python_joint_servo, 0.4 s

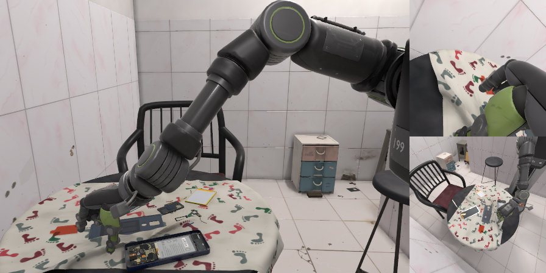R joints 115 -6 21 77 74 39 -54, 639 -44 60, 23 -1 -97, 88 -43 21, 43, tips 16 10 113, 17 89 112, 6 50 71, -12 46 64, -26 44 58. Torso joints 585. Camera 399 429 383, 6 -96 -26, -100 -6 -1
arm.servo_j([2.004, -0.096, 0.366, 1.342, 1.291, 0.676, -0.936])
arm.gripper.move(0.043)
arm.move_thumb(0.016, 0.010, 0.113)
arm.move_index(0.017, 0.089, 0.112)
arm.move_middle(0.006, 0.050, 0.071)
arm.move_ring(-0.012, 0.046, 0.064)
arm.move_little(-0.026, 0.044, 0.058)
torso.move(0.585)

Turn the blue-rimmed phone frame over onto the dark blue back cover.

arm.servo_j([1.958, -0.088, 0.341, 1.297, 1.248, 0.634, -0.927])
arm.move_thumb(0.017, 0.010, 0.113)
